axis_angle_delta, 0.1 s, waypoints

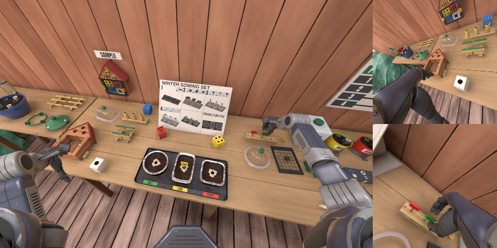R 617 -454 907, 0 -1 -100, 99 -15 0, 22, tips 15 28 124, 23 65 126, 6 65 125, -10 40 66, -22 39 59. L 362 479 1013, 0 0 -100, -83 -56 0, 96, tips 15 20 119, 21 -112 121, 4 -114 121, -13 -115 117, -29 -112 97. Base. Head 0 49. Camera 112 0 1548, 66 0 -75, 0 -100 0

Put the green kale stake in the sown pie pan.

right position: 0.0 0.0 -0.9; rotation: -0.23 -0.96 -0.16 0.2; gripper: 2.2; thumb: 0.0 0.0 0.0; index: 0.0 0.0 0.0; middle: -0.1 0.0 0.0; ring: 0.0 0.1 0.0; little: 0.1 0.0 -0.1
left position: -0.1 0.0 0.0; rotation: 0.08 -0.22 -0.97 0.5; thumb: 0.1 0.0 0.0; index: 0.1 -0.4 -0.3; middle: 0.0 0.0 0.0; little: 0.0 -0.1 0.0
base: 0.0 0.0 0.0
